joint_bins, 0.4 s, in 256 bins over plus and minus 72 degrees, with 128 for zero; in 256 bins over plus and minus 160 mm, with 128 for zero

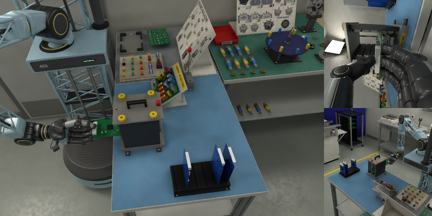R joints 27 67 5 128 70 77 -13, 439 132 105, 4 100 -5, -1 -5 -100, 7, tips 0 -16 176, 30 14 178, 0 14 178, -30 14 178. Torso joints 629. Base. Camera 1102 378 928, -66 7 -75, 14 99 -4

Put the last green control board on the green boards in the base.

121 130 135 130 139 123 124 0 128 128 128 128 128 128 128 128 128 128 128 128 129 128 128 128
